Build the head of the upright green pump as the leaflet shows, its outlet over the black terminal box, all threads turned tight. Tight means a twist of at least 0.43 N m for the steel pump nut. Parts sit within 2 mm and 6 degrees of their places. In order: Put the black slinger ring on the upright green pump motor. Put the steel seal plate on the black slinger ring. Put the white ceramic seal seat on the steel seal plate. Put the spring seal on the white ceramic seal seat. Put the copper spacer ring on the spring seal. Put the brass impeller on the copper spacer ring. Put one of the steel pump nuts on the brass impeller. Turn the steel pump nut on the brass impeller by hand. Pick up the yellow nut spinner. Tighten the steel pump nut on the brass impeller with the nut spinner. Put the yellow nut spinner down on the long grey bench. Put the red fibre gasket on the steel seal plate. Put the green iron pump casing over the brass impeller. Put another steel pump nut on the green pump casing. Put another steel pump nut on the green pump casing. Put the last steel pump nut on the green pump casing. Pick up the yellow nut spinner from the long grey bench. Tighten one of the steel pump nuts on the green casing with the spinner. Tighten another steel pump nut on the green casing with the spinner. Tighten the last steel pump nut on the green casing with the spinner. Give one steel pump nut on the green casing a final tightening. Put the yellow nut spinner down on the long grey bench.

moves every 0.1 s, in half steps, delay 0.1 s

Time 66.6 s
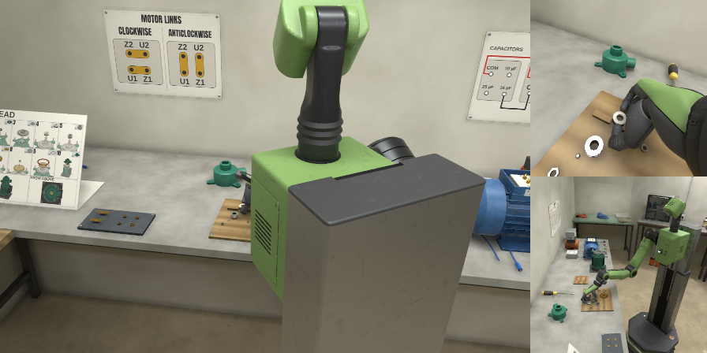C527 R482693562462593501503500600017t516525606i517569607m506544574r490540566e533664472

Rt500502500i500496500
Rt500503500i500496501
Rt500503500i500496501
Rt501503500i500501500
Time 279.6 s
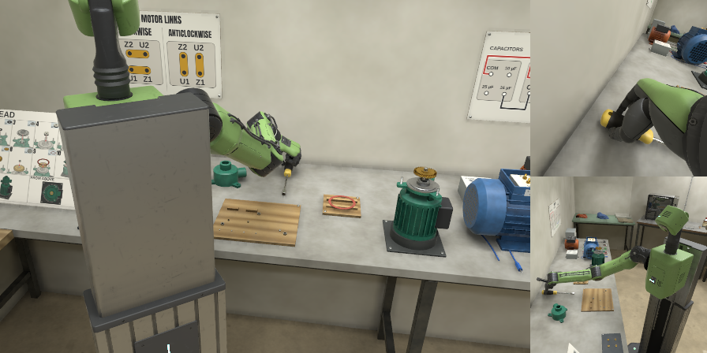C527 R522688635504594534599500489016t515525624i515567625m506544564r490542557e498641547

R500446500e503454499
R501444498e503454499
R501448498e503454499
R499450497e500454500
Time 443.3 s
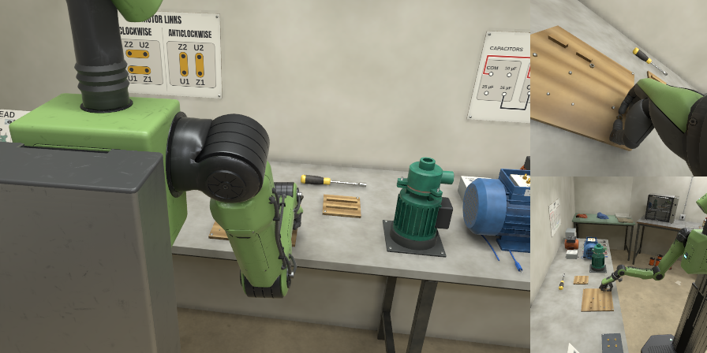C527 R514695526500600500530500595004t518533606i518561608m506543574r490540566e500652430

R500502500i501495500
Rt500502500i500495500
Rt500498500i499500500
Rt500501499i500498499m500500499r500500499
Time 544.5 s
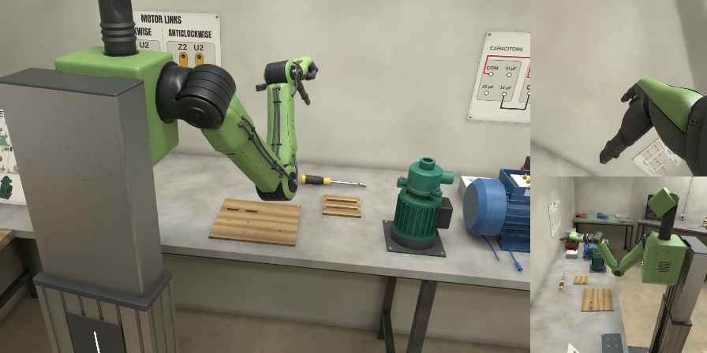C527 R532602593550571550512438577072t515488623i515605624m506543575r490540566e506641507

R499500502
hold
hold
R510518512493500502500t500509501i500497501
R523540528486502503500t500516501i500489501
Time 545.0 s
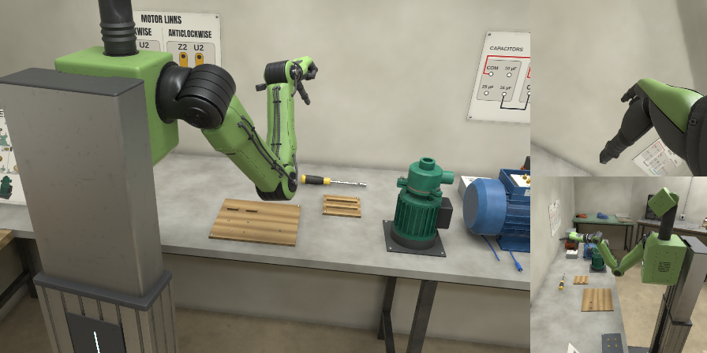C527 R532602593550571550512438577072t515488623i515605624m506543575r490540566e506641507

R533562543479502505500t500515501i500488501
R536576546474502505500t500513500i500487500
R536586546472502506500t500507500i500487500
R533590543470500506500t500507500i500494500
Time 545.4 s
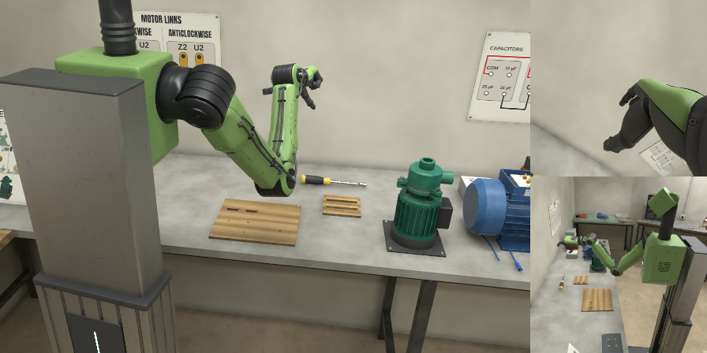C527 R537614600548579538515450585048t515505624i515592625m506543575r490540566e505639510

R528594539470498506500i500494500
R524598533470498506500t500505500i500496500m500500499
R518600526472498506500t500514499i501486499m500500497r500500498
R513602522471496508500t500502500i500496500m500500499r500500499
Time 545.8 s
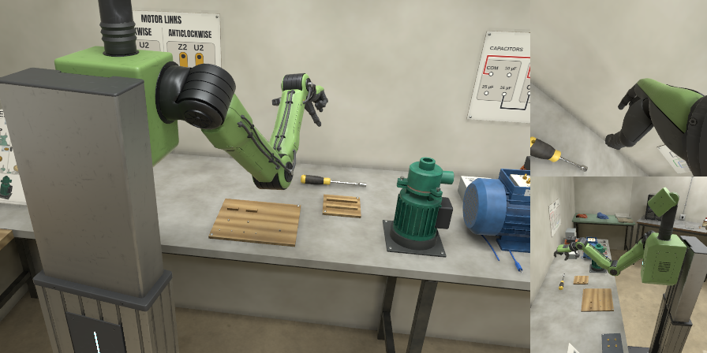C527 R543634608544587520516470594036t515512624i515582625m506544574r490540566e503637516

R507602515469496508500t500497500i500503500m500500501r500500501
R502604511471494508500r500500501
R498600506476494506500
R497594503483494504500
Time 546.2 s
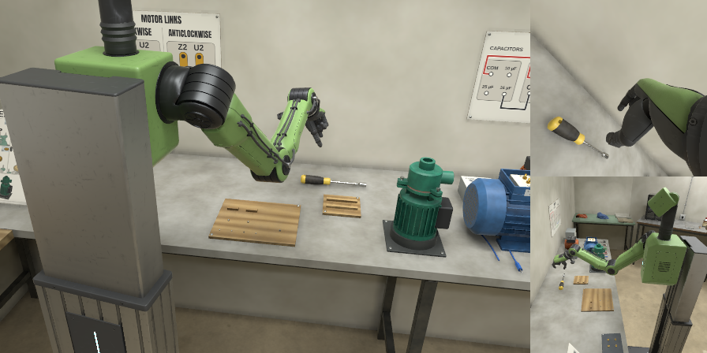C527 R545656611539592502514492599033t515514624i515580625m506543574r490540566e502634520

R498578499
R498560499497498501500
R498534499
hold
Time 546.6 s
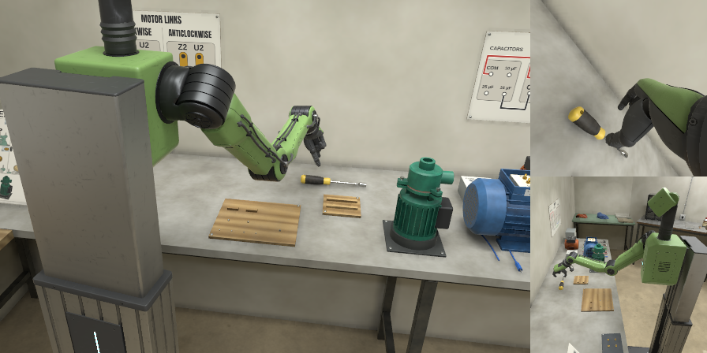C527 R545673611537593495511500599035t515513624i515581625m506544574r490540566e500634521

hold
hold
R485516499501500503500
R473534498502500505500
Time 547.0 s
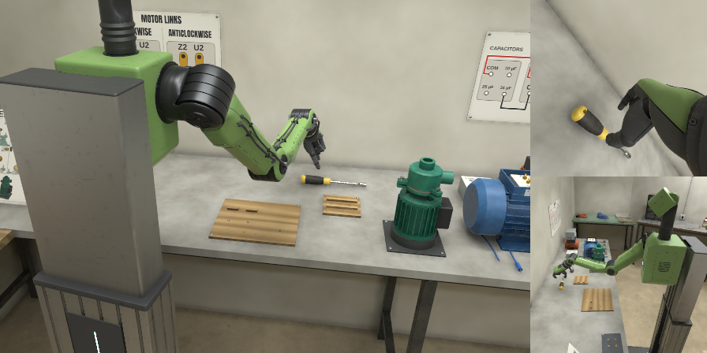C527 R545674611537593496511500599035t515513624i515581625m506544574r490540566e500634521

R471546497502502507500
R477548498502504507500
R484546498500502504500
R490542498
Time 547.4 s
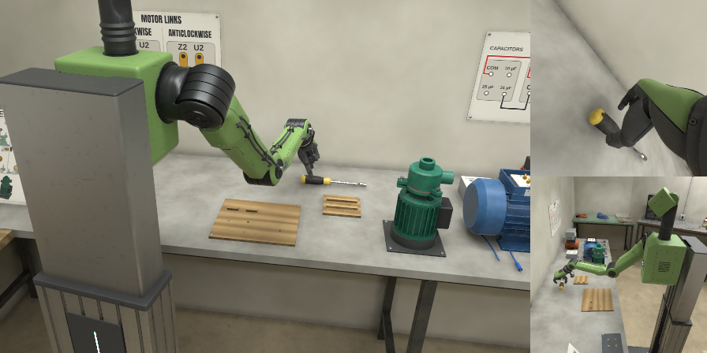C527 R539684610532595496512500599035t515513624i515581625m506544574r490540566e497637520

R494532500500498500500
R497524501
R498514499
R500504500
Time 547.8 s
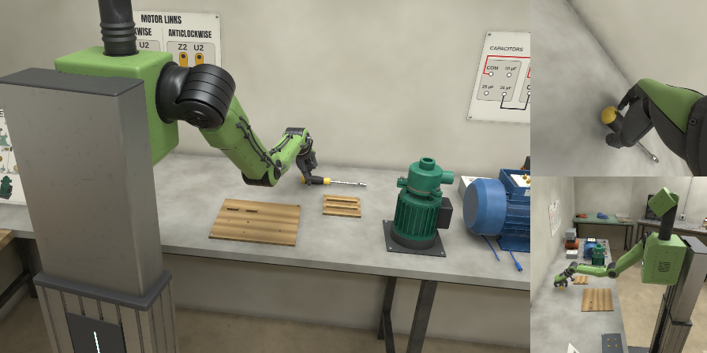C527 R538690610532595496511500599035t515513624i515581625m506544574r490540566e496637520

hold
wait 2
Rt500505500i500496500
Rt500506500i500495500
Ri500495500
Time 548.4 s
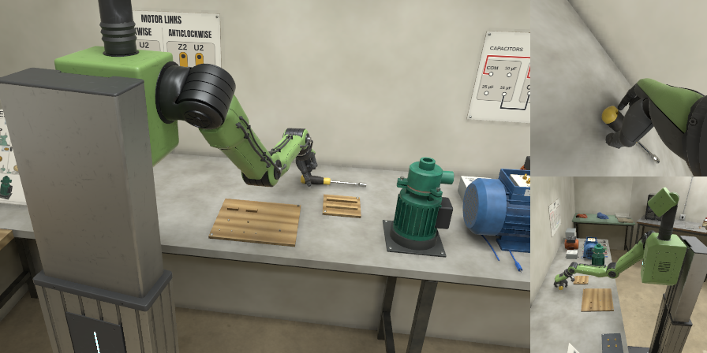C527 R538691610532595496511500599034t516514624i515581625m506544574r490540566e496637520

Rt499504500i499495500
Rt499503500
Rt500503500i500496500
Rt500504500i500496500
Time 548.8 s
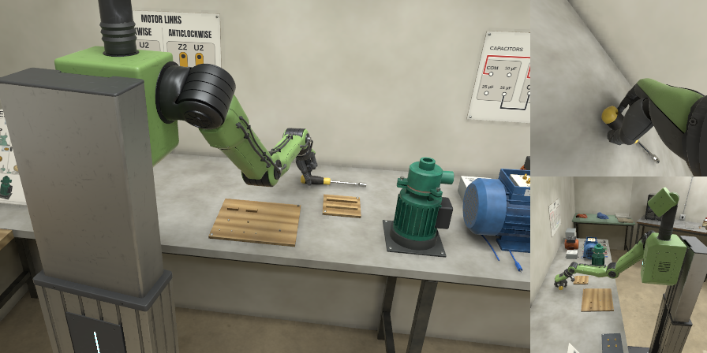C527 R538690610532595497511500599024t515520624i515574625m506543574r490540566e496637520

Rt500504500i500496500
Rt500504500i500496500
Rt500504500i500496500
Rt500504500i500495500
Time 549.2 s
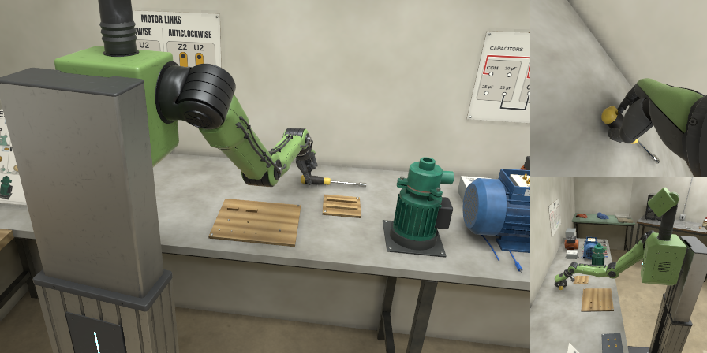C527 R538690610532595497511500599018t515524624i515570625m506543574r490540566e496637520

Rt500501500i500498500
Rt501505499i501494499m500500498r500500499
Rt500507498i501492498m500500497r500500497
Rm500500497
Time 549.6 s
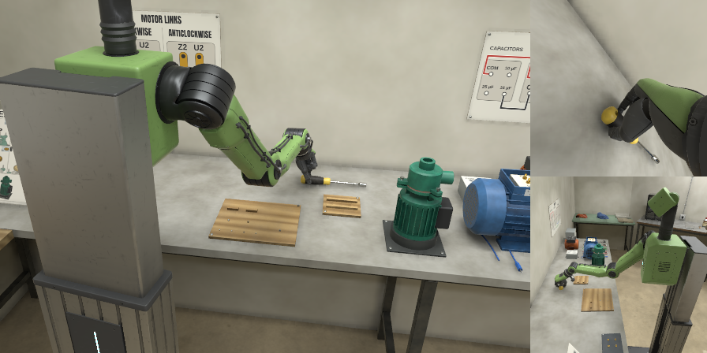C527 R538690610532595497511500599016t515525625i515569626m506544573r490540565e496637520

Rt501509498i501491498m500500497r500500497
Rm500500497r500500497
Rm500500497
Rm500500497r500500497
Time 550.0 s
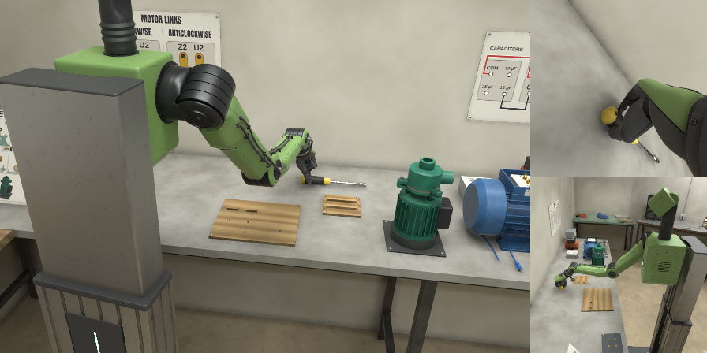C527 R538690610532595496511500599016t515525624i515568625m506544569r490540561e496637520

R500496500
R500480500m500500497r500501497
R500460500500502500500
R500438500
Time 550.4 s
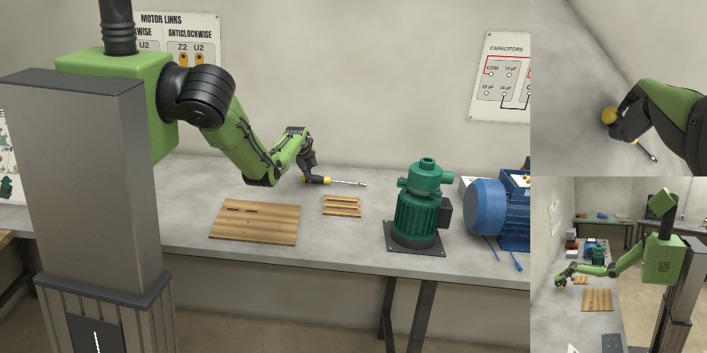C527 R538688610532595496512500599016t515525624i515568625m506544566r490541558e496637520

R500422500500504500500m500501498r500501499
R500412500
R500412500
R500410500500502500500
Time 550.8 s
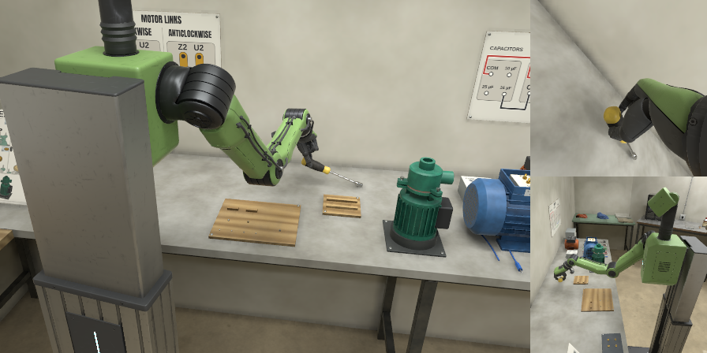C527 R538672610532595496514500599016t516525624i515568625m506545563r490542557e497637520

R502412501499506502500
R504420501501514509500
R504430500502522516500
R504444500504528519500
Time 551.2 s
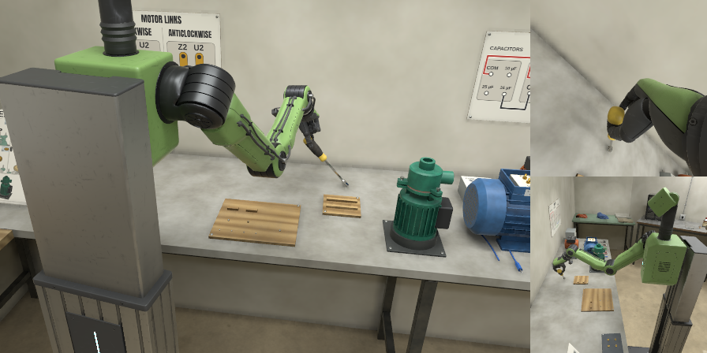C527 R538655610527596495520500598016t516526624i515568625m506545563r490542557e499633523

R506452500505530519500
R504460500506530517500
R504460500508530518500
R503458499509530516500
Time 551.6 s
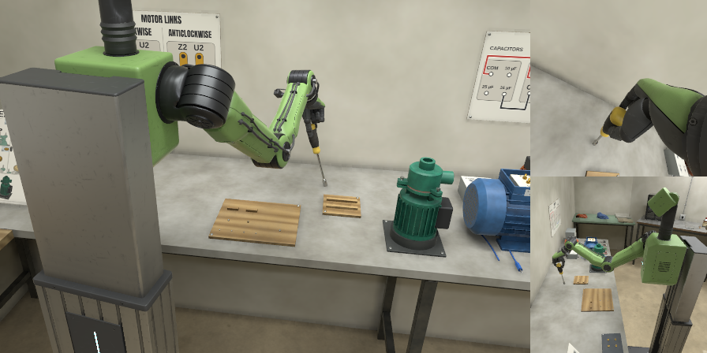C527 R539644610511599495543500590016t516526624i515568625m506545563r490542557e502627528

R503456497509528516500
R503452497508524514500
R503452497505518508500
R503466499
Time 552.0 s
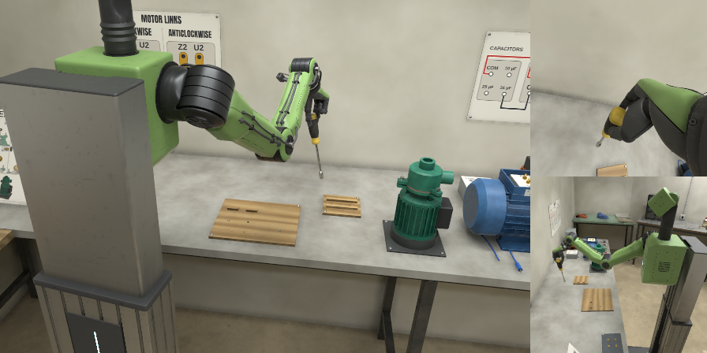C527 R539636610501600499557500582016t516526624i515568625m506545563r490542557e504624529

hold
R500500500500500500500
Rt499509498r500501500
hold
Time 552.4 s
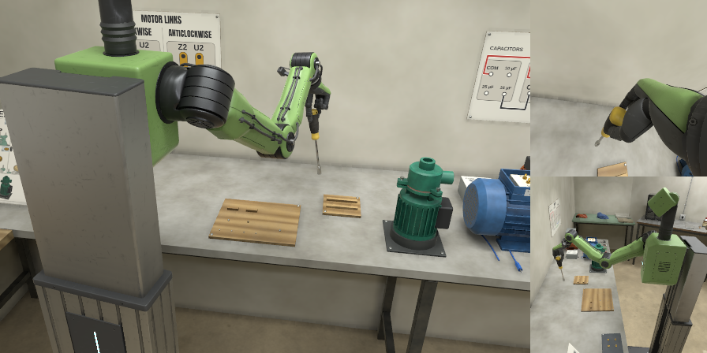C527 R539633610500600500559500581016t516526624i515568625m506545563r490542557e505622530

R501494498
R511476498500502500500
R528454500500506500500
R548448497500512500500
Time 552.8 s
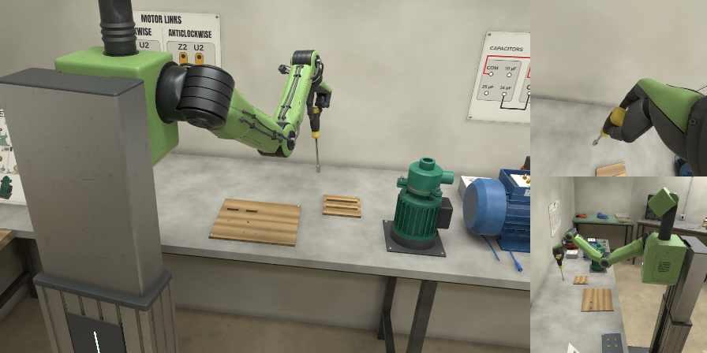C527 R541629610500600500561500579016t515526624i515568625m506545563r490543557e507619532

R558456494500514500500
R543474495500510500500
hold
hold
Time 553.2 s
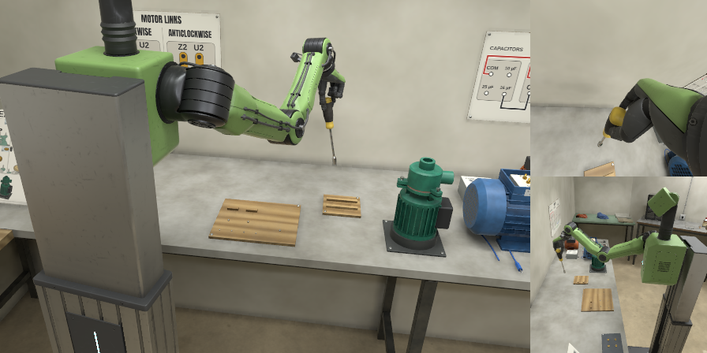C527 R550623610499600500566500575016t514526624i515568625m506545563r490543557e511613533

hold
R501496498
R501488498t502508498e501488498
R501474498e500474500
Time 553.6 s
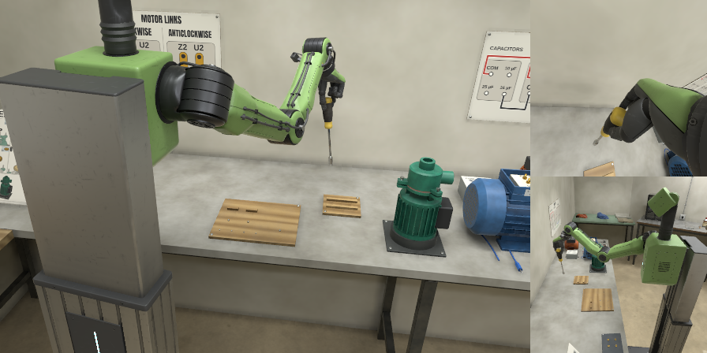C527 R550622609500600500566500575016t515526624i515568625m506545563r490543557e511612533

R498460499e500462500
R498450499e501454503
R500444500e501450503
R500450500e501452503
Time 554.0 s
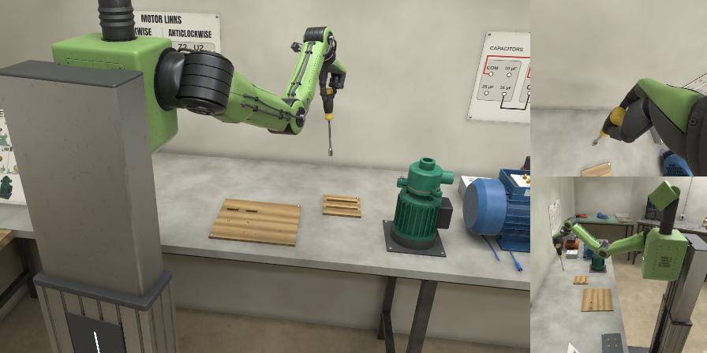C527 R550614609500600500566500575016t516526624i515568625m506545563r490543557e511606533

R500456500e500456500
R500454500e500456500
R498456499t499508498e500458500
R498456499e500458500
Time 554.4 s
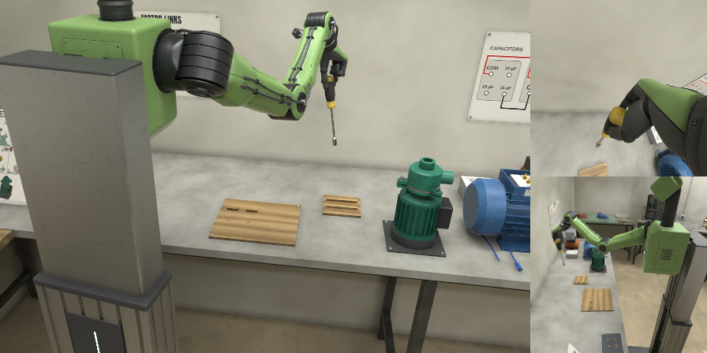C527 R550604610500600500566500575016t516526624i515568625m506545563r490543557e511596533

R500458500e500458500
R500456500e500458500
R500458500e500460500
R500460500e501462498
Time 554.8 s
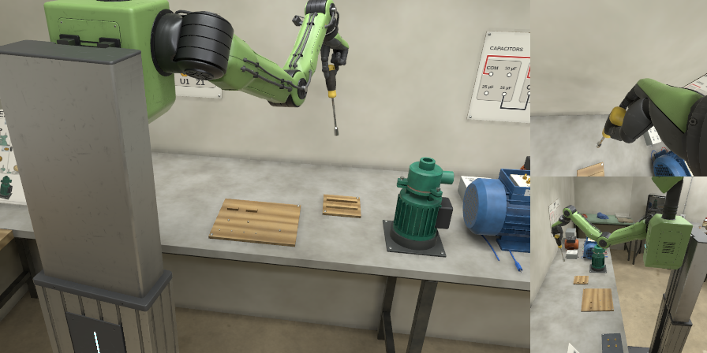C527 R550595610500600500566500575016t515526624i515568625m506545563r490543557e511587533

R500460500e500460500
R499458497e501460498
R499460497e501460498
R500470500e500464496
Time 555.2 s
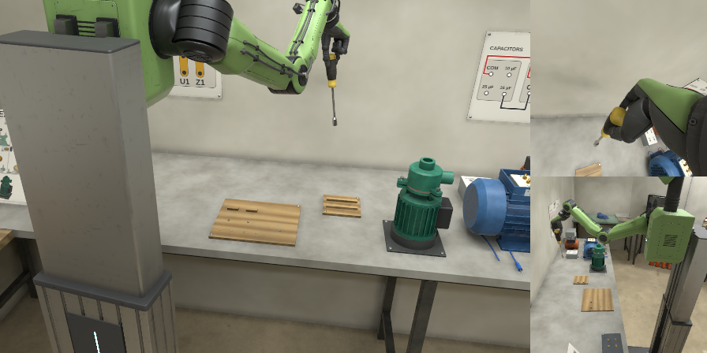C527 R550587609500600500566500575016t515526624i515568625m506545563r490543557e511579533

R500484500e499478497
hold
hold
hold
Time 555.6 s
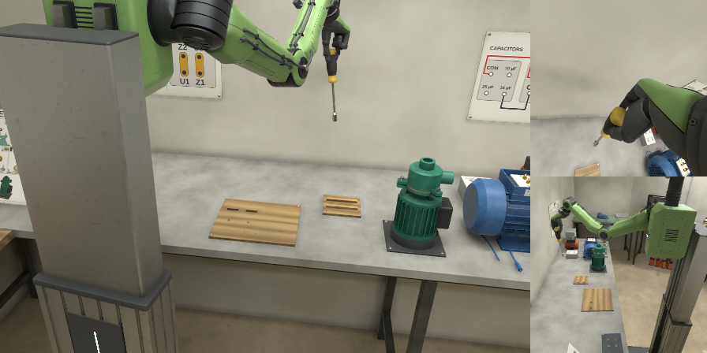C527 R550584609500600500566500575016t515526624i515568625m506545563r490543557e511574533

hold
hold
B500500495
Rt501508499 B500500483
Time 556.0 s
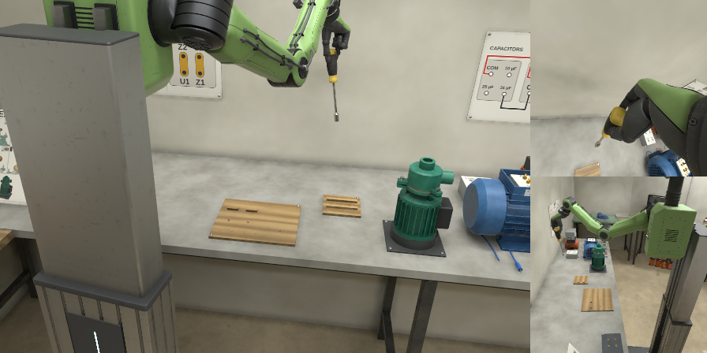C527 R550584609500600500566500575016t515526624i515568625m506545563r490543557e511574533

B500500465
R504498495 B500500449
B500500437
B500500431
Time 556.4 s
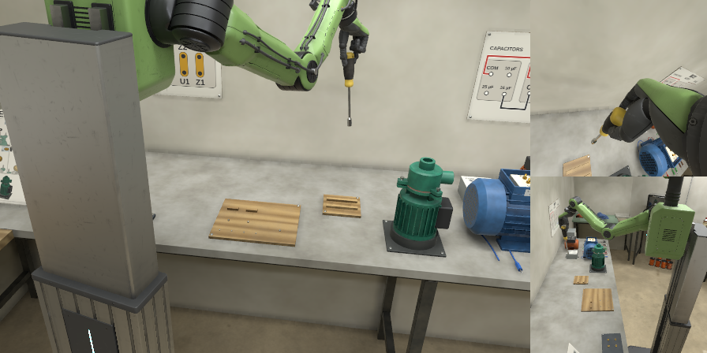C527 R568584591500600500576500566016t515526624i515568625m506545563r490543557e519574520

R501498498 B500500432
B500500438
B500500450
R497498503 B500500465
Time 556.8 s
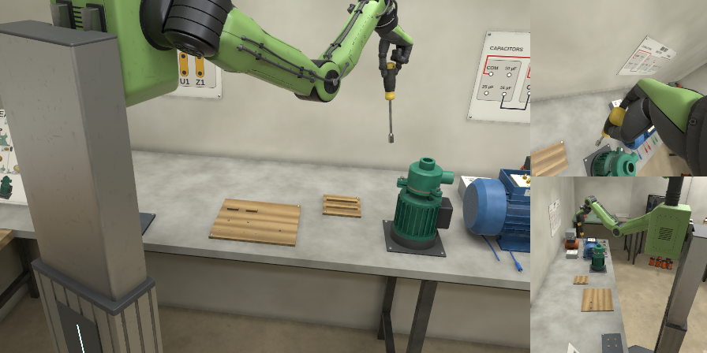C527 R587584565500600500585500552016t515526624i515568625m506545563r490543557e526574506

B500500483
R497498503
hold
hold
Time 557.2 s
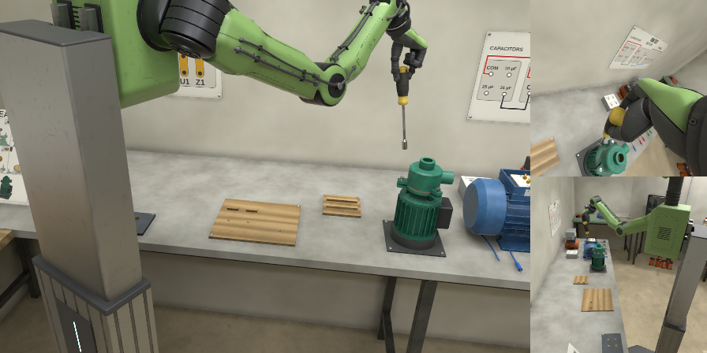C527 R591584558500600500588500548016t515526624i515568625m506545563r490543557e528574499

hold
hold
R520486486500504500500
R541474477498508499500
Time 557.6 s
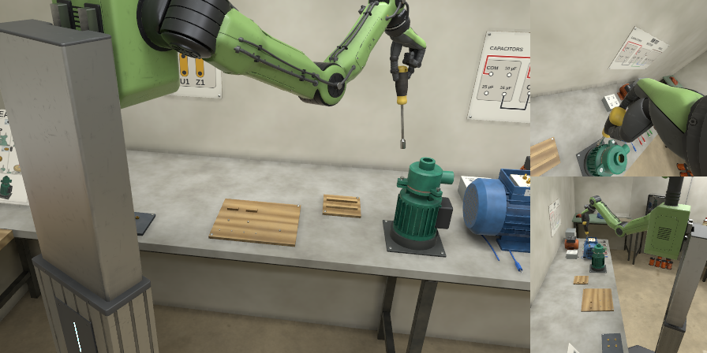C527 R591584558500600500588500548016t515526624i515568625m506545563r490543557e528574499

R559460463499512497500
R568456451499516497500
R574450441501518498500
R571452437500518500500
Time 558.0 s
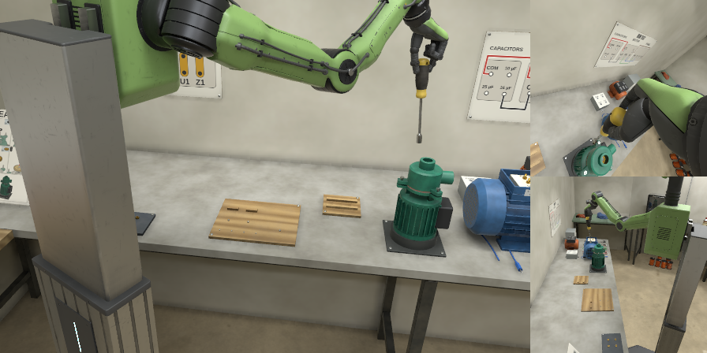C527 R604576550501600499592500540016t515525625i515568625m506545563r490543557e534566497

R562474440500518500500
R547502450500516500500
R527532470500512500500
R509544488500508500500
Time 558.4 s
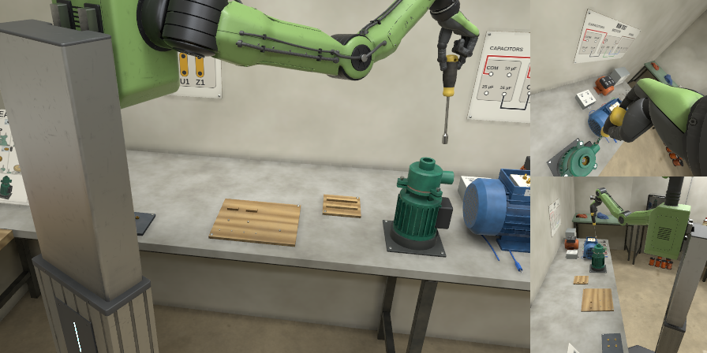C527 R616572539500600500596500529016t515525625i515568625m506545563r490543557e540558492

R499534497
hold
hold
hold
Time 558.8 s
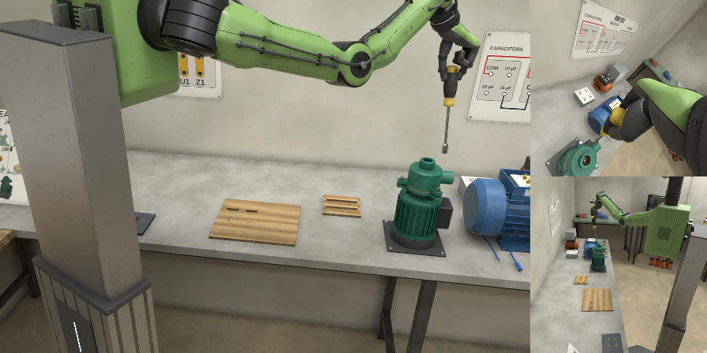C527 R616578538500600500597500526016t515525625i515568625m506545563r490543557e540561491

hold
hold
R500504504508510501500t501518495i502482495m500500502r500499501
R499508508514520503500t503532488i505470488
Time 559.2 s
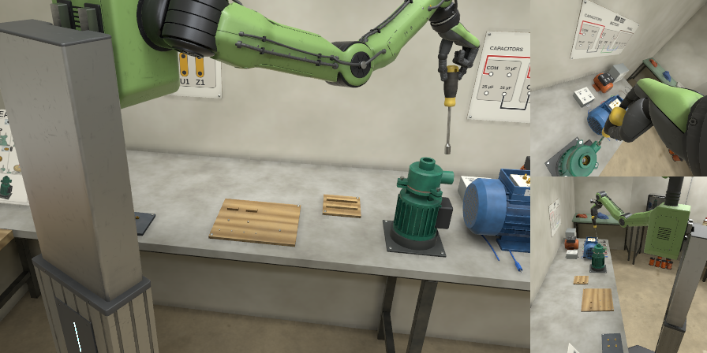C527 R616578538500600502597500524016t515526624i515568625m506545564r490543557e540561491

R499512504518526505500t504541481i507461481m500500501
R500516496516528504500m500500499r500501499
R499528491515524501500
R498538493511520500500i507460480m500500498
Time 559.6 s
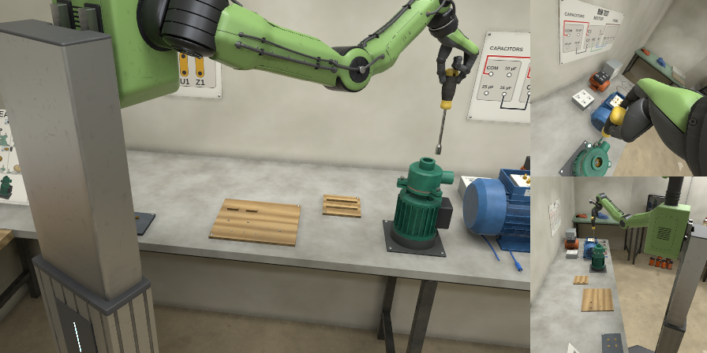C527 R616581539498599512600501507013t515528624i515568625m506545564r490543557e539563490

R497540497506512500500r500500499
R498536499
R497530501
R498524499
